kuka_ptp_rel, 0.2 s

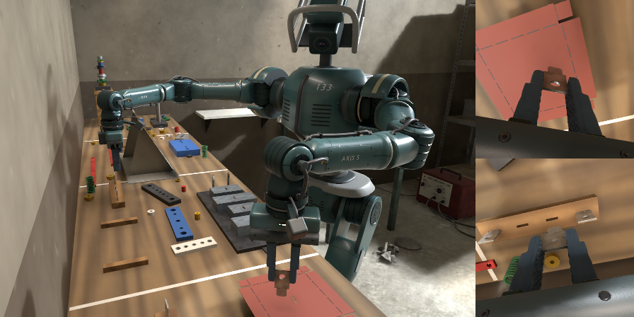R joints 90 53 -91 66 -90 89 -144, 550 -415 969, 0 0 -100, 39 92 0, 25. L joints 84 34 -78 51 81 -94 53, 609 319 968, -1 0 -100, 59 -81 -1, 25. Torso joints 406. Base. Camera 1040 649 1344, -67 -68 -30, -72 70 1

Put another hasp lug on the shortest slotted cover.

R: PTP_REL {A1 0.91, A2 1.35, A3 0.76, A4 10.06, A5 0.16, A6 1.51, A7 8.71}
R: GRIP(0.0)
L: GRIP(0.5)
